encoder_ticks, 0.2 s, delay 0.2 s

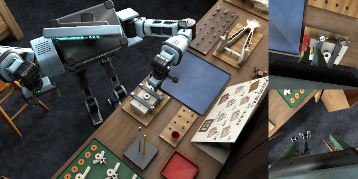R joints 29 131 35 110 138 -97 38, 380 -322 280, 0 0 -100, 0 -100 0, 110. L joints 145 46 -92 109 108 -97 87, 480 211 126, 0 0 -100, 40 -92 0, 22. Torso joints 287. Base. Camera 1021 -187 1201, -47 22 -85, 45 89 -1
2382,3537,2448,3297,3614,948,2480,110,3695,2572,998,3288,3272,943,3038,22,287,0,0,2048

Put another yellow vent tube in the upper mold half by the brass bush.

2384,3538,2449,3295,3616,945,2479,110,3686,2552,977,3112,3238,925,2880,22,285,0,0,2048
